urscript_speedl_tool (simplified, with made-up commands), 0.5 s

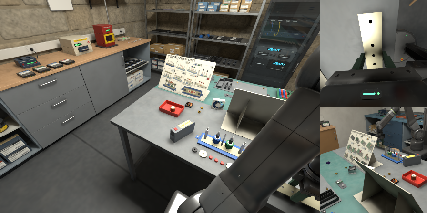R 515 582 226, 0 100 0, -53 0 -85, 52. Base. Camera 625, 0 60 80, 100 0 0

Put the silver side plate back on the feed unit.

speedl(in_tool([-0.100, -0.032, -0.173, 0.00, 0.00, 0.00]), a=5)
rq_move(159)
set_base([0.000, 0.000, 0.000])
